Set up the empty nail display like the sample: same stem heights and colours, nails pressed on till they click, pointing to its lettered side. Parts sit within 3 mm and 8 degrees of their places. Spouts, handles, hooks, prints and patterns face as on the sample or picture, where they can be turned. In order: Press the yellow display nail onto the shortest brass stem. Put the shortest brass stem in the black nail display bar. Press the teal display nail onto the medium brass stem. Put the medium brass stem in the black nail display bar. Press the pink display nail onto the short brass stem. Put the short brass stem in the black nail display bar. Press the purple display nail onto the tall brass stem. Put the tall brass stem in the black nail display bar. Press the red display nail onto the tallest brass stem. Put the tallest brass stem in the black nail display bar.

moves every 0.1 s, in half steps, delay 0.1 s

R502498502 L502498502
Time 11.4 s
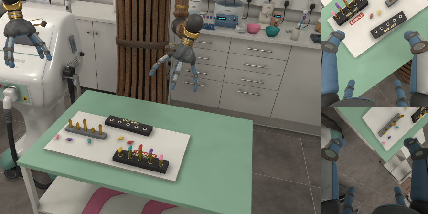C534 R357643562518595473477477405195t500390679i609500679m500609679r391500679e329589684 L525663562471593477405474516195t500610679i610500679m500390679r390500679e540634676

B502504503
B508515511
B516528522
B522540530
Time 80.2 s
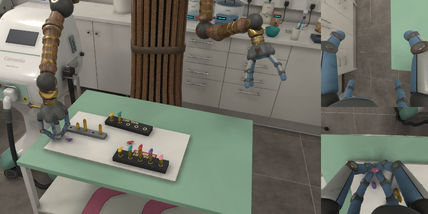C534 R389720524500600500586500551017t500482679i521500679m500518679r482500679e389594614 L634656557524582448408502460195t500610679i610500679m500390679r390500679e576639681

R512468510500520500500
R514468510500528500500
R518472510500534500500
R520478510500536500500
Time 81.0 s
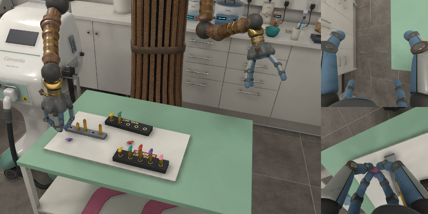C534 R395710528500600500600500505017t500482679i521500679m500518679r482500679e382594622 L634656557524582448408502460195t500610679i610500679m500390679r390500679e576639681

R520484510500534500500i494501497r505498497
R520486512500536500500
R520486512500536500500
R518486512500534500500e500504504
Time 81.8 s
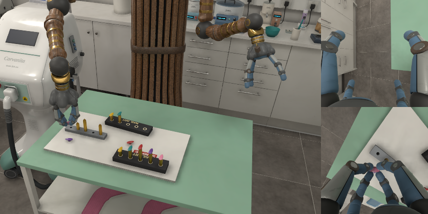C534 R403705532500600499588500453017t500482679i520500679m500518679r482500679e381598628 L634656557524582448408502460195t500610679i610500679m500390679r390500679e576639681

R518490512502534500500
R518492512500534500500
R520492510500536500500
R520494512500536500500
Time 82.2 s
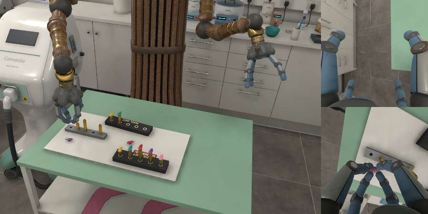C534 R407703534500600500572500431017t500482679i520500679m500518679r482500679e383602631 L634656557524582448408502460195t500610679i610500679m500390679r390500679e576639681

R518494512500534500500e508512506
R518496512500534500500e510512504
R518500510500534500500e514514504
R516508510500528500500i495501498m501495498r505498498
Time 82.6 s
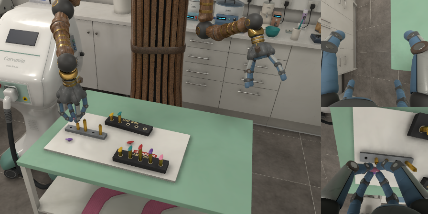C534 R410703536500600500552500414017t500482679i520500679m500518679r482500679e385605634 L634656557524582448408502460195t500610679i610500679m500390679r390500679e576639681

R512512508500520500500
R508506504500510500500
R504500502500504500500
hold
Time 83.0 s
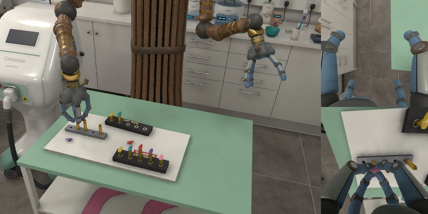C534 R412705537500600500543500410017t500482679i520501679m500519679r482500679e387607635 L634656557524582448408502460195t500610679i610500679m500390679r390500679e576639681

hold
R500502502
R500506504
R500508504
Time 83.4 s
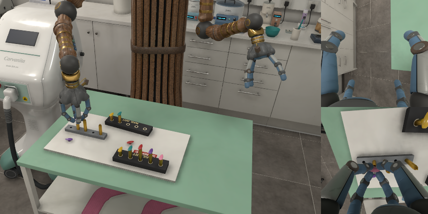C534 R412706537500600500543500410017t500482679i520501679m500519679r482500679e387608635 L634656557524582448408502460195t500610679i610500679m500390679r390500679e576639681

R500506502
R502506502
R502508502
hold
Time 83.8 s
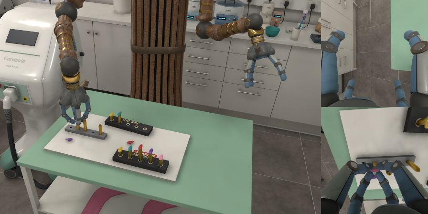C534 R412708537500600500543500410017t500482679i520501679m500518679r482500679e388608635 L634656557524582448408502460195t500610679i610500679m500390679r390500679e576639681

hold
hold
R502510502t499506497i492500497m502492496r509499496
R502518502
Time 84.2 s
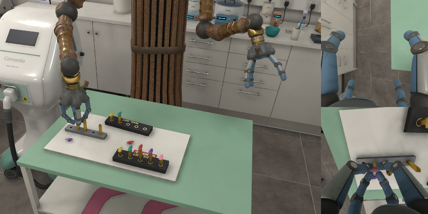C534 R412708537500600500543500410016t500482679i520500679m500518679r482500679e388608634 L634656557524582448408502460195t500610679i610500679m500390679r390500679e576639681

R502522504i492500496
R502528504t500507497i490500495m500491496r510500495
R502528502t500508496i488500494m501490495r512499494
R502524504t500509496i488501494m501488494r513499493
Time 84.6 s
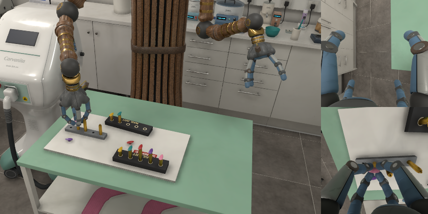C534 R412711537500600500543500410011t500485678i516499677m498515677r486502678e389609634 L635656557524582448408502460195t500610679i610500679m500390679r390500679e576639681

R502498502i490501495
R502484504t500507496m501491495r510499495
R502484504i489501494m500490494r511499494
Rt500508495i488501493m500489493r512499493
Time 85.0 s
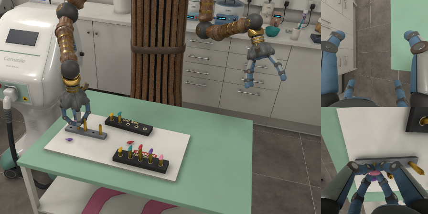C534 R411710537500600500543500410008t500486677i515499677m499514677r487501677e389609635 L634656557524582448408502460195t500610679i610500679m500390679r390500679e576639681

Rt500509495i487501492m500488493r513499493
Ri486501492m500487493r514499492
Rt500510494i485501491m500486492r515499491
R502502502t500511494i484501491m500485491r516499491
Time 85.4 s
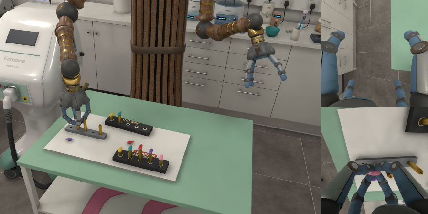C534 R412710537500600500543500410008t500486677i515499677m499513676r487501677e389609635 L634656557524582448408502460195t500610679i610500679m500390679r390500679e576639681

R502506502t500512493i483501490m500484490r517499490
R502508502i482501489m500483490r518499489
R502508502t500513492i481501488m500482489r519499488
R502508502t500514492i480501487m500481488r520499487
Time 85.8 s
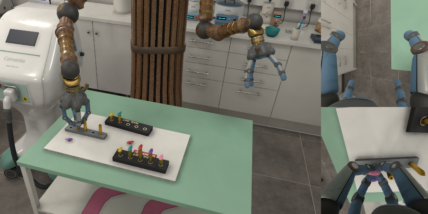C534 R411712537500600500543500410007t500486677i515499677m499513676r488502677e389609634 L634656557524582448408502460195t500610679i610500679m500390679r390500679e576639681

R502498502t500514491i479501486m500480487
Rt500515491i478501486m500479487r521499486
Rt500516490i477501485m500478486r522499485
Ri476501484m500477485r523499484
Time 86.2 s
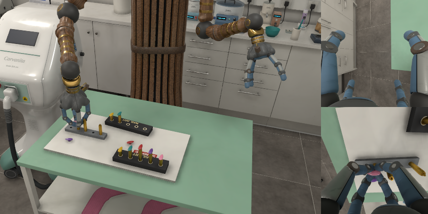C534 R411712537500600500543500410007t500486677i515499677m499513676r488502677e390609634 L634656557524582448408502460195t500610679i610500679m500390679r390500679e576639681

Rt500517489i475501483m500476484r524498483
Rt500518488i474501482m500475483r525498482
Rt500516490i477501485m500478486r522499485
Rt500507497i490501495m500491495r510499495
Rt500499500i501500500m500501500r499500500
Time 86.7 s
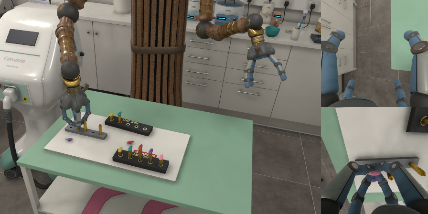C534 R411712537500600500543500410008t500486678i515499677m499513676r487502677e389609634 L634656557524582448408502460195t500610679i610500679m500390679r390500679e576639681

Rt500499500m500501500r499500500
Rt500498499i501500499m500501499r499500499
Rt500498499i502500499m500502499r498500499
Rt500497500i503500500m500503500r498500500
Rt500498500r497500500
Ri501500500
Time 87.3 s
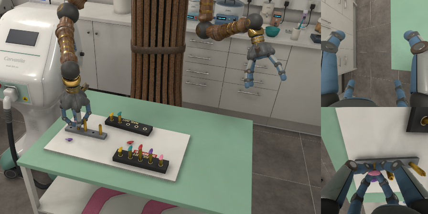C534 R412712537500600500543500410015t500482677i519499677m499517676r484502676e390609634 L634656557524582448408502460195t500610679i610500679m500390679r390500679e576639681

Rt500498501i501501501m501503501r496499501
Rt500497502i502501502m501503502r496499502
R500500502m501503502r496499502
R500502502t500498501m501503502
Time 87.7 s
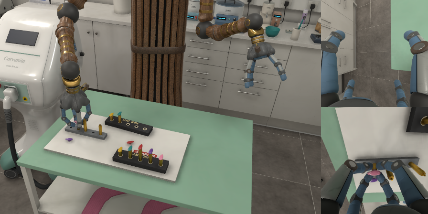C534 R411712537500600500543500410021t500479679i521500679m499520678r480501678e390609634 L634656557524582448408502460195t500610679i610500679m500390679r390500679e576639681

R502504502i501500500
R502506502
hold
R500502502
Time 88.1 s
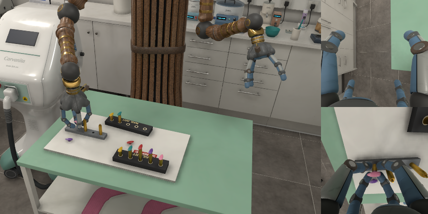C534 R411714537500600500543500410024t500478679i522500679m500522679r479501678e390610634 L634656557524582448408502460195t500610679i610500679m500390679r390500679e576639681

hold
R502498504
hold
hold
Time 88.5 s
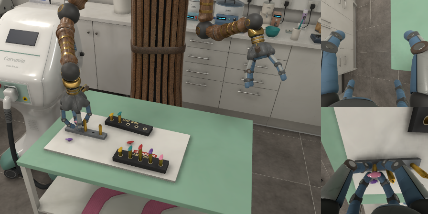C534 R411714537500600500543500410024t500478679i522500679m500522679r479501678e390610634 L634656557524582448408502460195t500610679i610500679m500390679r390500679e576639681

Rt500502500i499500500m500498500r501499500
Rt500505500i496500500m500495500r504499500
Rt500505500
Rt500505500i495500500m500494500r505500500
Rt500505500i495500500m500494500r505500500
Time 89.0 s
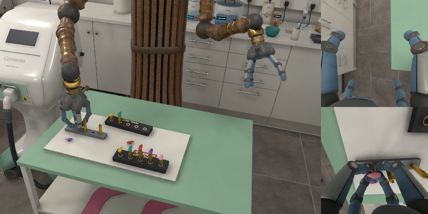C534 R411714537500600500543500410014t500483679i518500679m500517679r482500679e390610634 L634656557524582448408502460195t500610679i610500679m500390679r390500679e576639681

Rt500505500i495500500m500494500r505500500
Rt500500499i499500500m500499499r505500500
Rt500504498i496500498m500494497r503500498
Rt500510495i488500493m500485492r511500493
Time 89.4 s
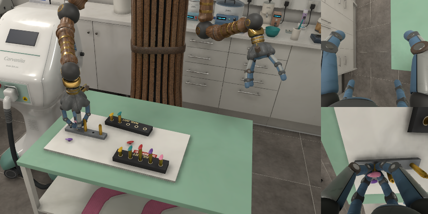C534 R411714537500600500543500410012t500484679i517500680m500516680r485500680e390610634 L634656557524582448408502460195t500610679i610500679m500390679r390500679e576639681

Rt500516492i480500488m500478487r518500488
Rt500517490i477500486m500475484r521500486
R502492502
R502482502r520500487
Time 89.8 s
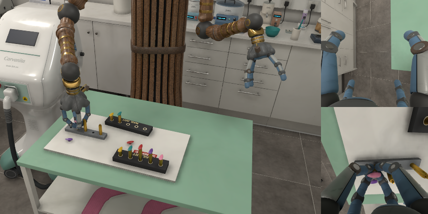C534 R412713537500600500543500410009t500486679i515500679m500515680r486500678e390610634 L634656557524582448408502460195t500610679i610500679m500390679r390500679e576639681

R500460502
R500436502
R504420502
R508416502500502500500e476480500
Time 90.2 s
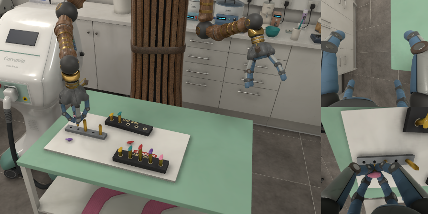C534 R412701537500600500543500410009t500486679i515500679m500515680r486500678e386608636 L634656557524582448408502460195t500610679i610500679m500390679r390500679e576639681

R522430502500512500500e488486496
R542452504500524500500e506502492
R560472505502532500500
R564482503502534500500
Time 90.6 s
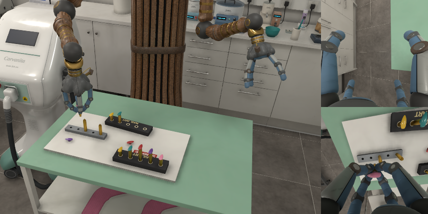C534 R419690537500600500528500404009t500486679i515500679m500515680r486500678e386608636 L634656557524582448408502460195t500610679i610500679m500390679r390500679e576639681

R566488503500536500500
R568494505500536500500
R566498507500536500500
R566502505500536500500e540520488
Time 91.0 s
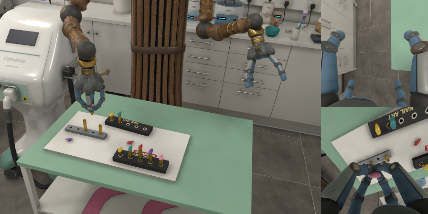C534 R434689538500600500501500400009t500486679i515500679m500515680r486500678e395614635 L634656557524582448408502460195t500610679i610500679m500390679r390500679e576639681

R566504505498538500500e540518488
R566506505498538500500
R566508505500536500500
R566508505500536500500
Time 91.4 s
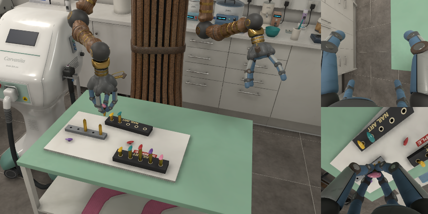C534 R448690538500600500472500404009t500486679i515500679m500515680r486500678e404618633 L634656557524582448408502460195t500610679i610500679m500390679r390500679e576639681

R566508503498536500500
R566510505498536500500m501476485r519501488e542514488
R566512505500536500500
R564512503500536500500
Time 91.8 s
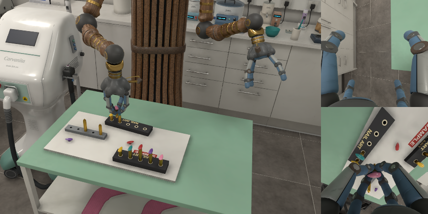C534 R462693539500600500446500416009t500486679i515500679m500515680r486500678e414622631 L635656557524582448408502460195t500610679i610500679m500390679r390500679e576639681

R564514505498536498500
R564516505498536498500
R564516505498536500500e540506484
R566518505498536500500e538504482
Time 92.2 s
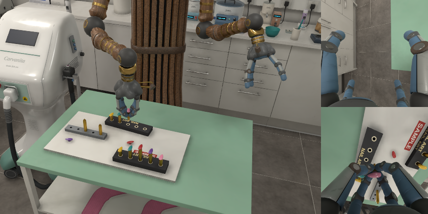C534 R477697539500600500425500434009t500487679i515500679m500515680r486500678e424625629 L635656557524582448408502460195t500610679i610500679m500390679r390500679e576639681

R564520505498536500500
R562524505500536500500
R554526505500530500500
R540528504498522500500
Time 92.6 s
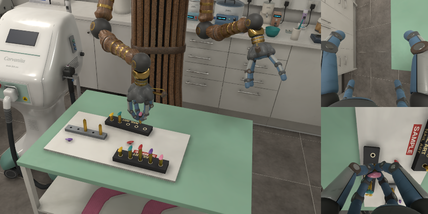C534 R490702540499600501410500455009t500487679i515500679m500515680r486500678e433625626 L635656557524582448408502460195t500610679i610500679m500390679r390500679e576639681

R522518502498512498500
R506504502498504498500
R498498502
hold
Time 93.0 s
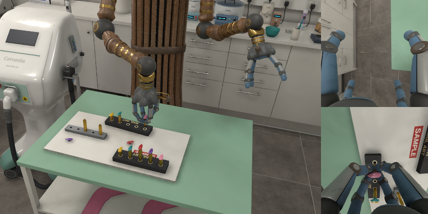C534 R493705540500600500408500461009t500487679i515500679m500515680r486500678e435626627 L635656557524582448408502460195t500610679i610500679m500390679r390500679e576639681

hold
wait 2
R498498500
Rm502475484
hold
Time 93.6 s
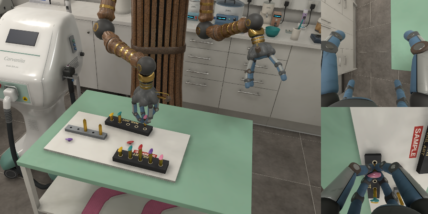C534 R493705539500600500408500460008t500487679i515500679m500515680r486500678e435626626 L635656557524582448408502460195t500610679i610500679m500390679r390500679e576639681

hold
R498500502500502500500
R498504502500506500500
R500508504500510500500
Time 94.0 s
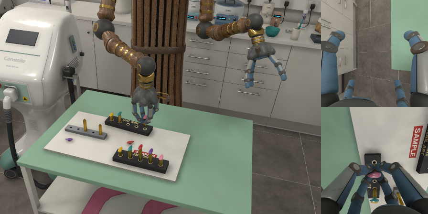C534 R493705539500600500408500462008t500486679i515500679m500515680r487500678e435626627 L635656557524582448408502460195t500610679i610500679m500390679r390500679e576639681

R500510504500512500500
R500510504500512500500
R498510502500508500500
R498510502
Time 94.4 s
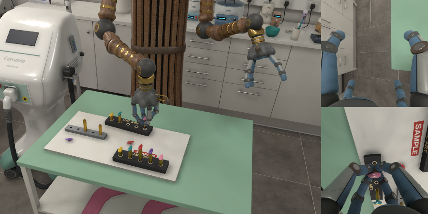C534 R493708540500600500405500469008t500486679i515500679m500515680r487500678e437626627 L635656557524582448408502460195t500610679i610500679m500390679r390500679e576639681

R498508502
R500508504
R500510502e498496492
R500510502e498494492
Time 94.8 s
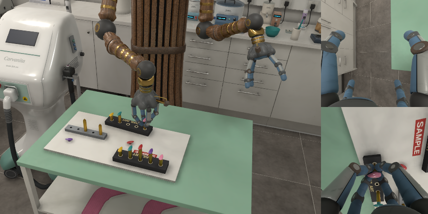C534 R493710540500600500405500470008t500486679i515500679m500515680r487500678e437626627 L635656557524582448408502460195t500610679i610500679m500390679r390500679e576639681

R498510502e500496494
R498510504i478501486r518500489
hold
R500500502
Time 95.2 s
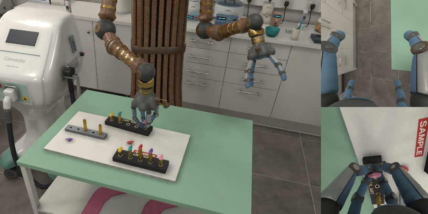C534 R493712540500600500405500470008t500487679i515500678m500515680r486500678e437626627 L635656557524582448408502460195t500610679i610500679m500390679r390500679e576639681

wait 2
Rt500510494i485500492m501483491r512500493
Rt500502499i496500498m500496498r503500499
Rt500499500i501500500m500501500r499500500
Rt500499500i501500500m500501500r499500500
Rt500498499i502500499m500502499r498500499
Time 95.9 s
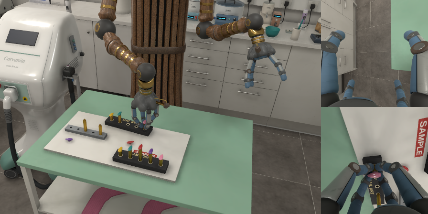C534 R493712540500600500405500470012t500485680i517500679m500517680r485500679e437626627 L635656557524582448408502460195t500610679i610500679m500390679r390500679e576639681

Rt500498499i502500499m500502499r498500499
Rt500493500i507500500m500507499r493500500
Rt500489500i511500500m500511499r488500500
Ri508500501m500509500r491500501
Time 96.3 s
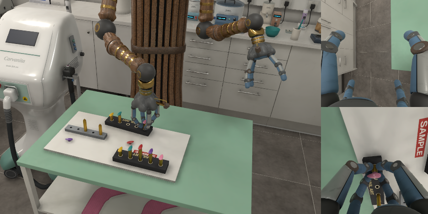C534 R493713540500600500405500470025t500478679i523500678m500522679r478500678e437626627 L635656557524582448408502460195t500610679i610500679m500390679r390500679e576639681

hold
Rr498500501
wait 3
R498488502
R498460502
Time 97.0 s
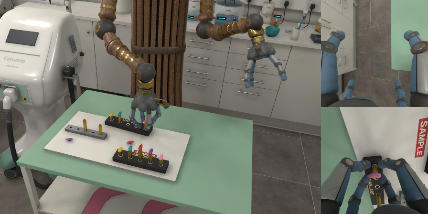C534 R493712540500600500405500470035t500473679i527500679m500528679r473500679e437626627 L635656557524582448408502460195t500610679i610500679m500390679r390500679e576639681

R496440502
R490442500500496500500
R478452498500488500500e478490490
R460464492500476500500
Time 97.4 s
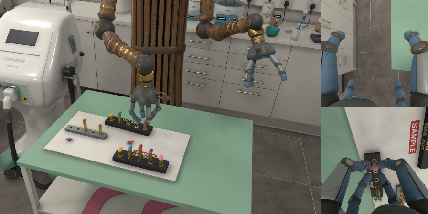C534 R492701539500600500405500467035t500472679i527500679m500528679r473500679e434626627 L635656557524582448408502460195t500610679i610500679m500390679r390500679e576639681

R444474489502468500500
R436482487502464500500
R436488487500462500500
R436490487500462500500e458484492
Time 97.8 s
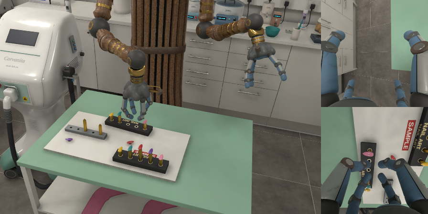C534 R479696537500600500416500445035t500472679i527500679m500528679r473500679e426624628 L635656557524582448408502460195t500610679i610500679m500390679r390500679e576639681

R436492489500464502500e458482488
R436494489500464502500e460482490
R436496487500464500500
R436496487502464500500
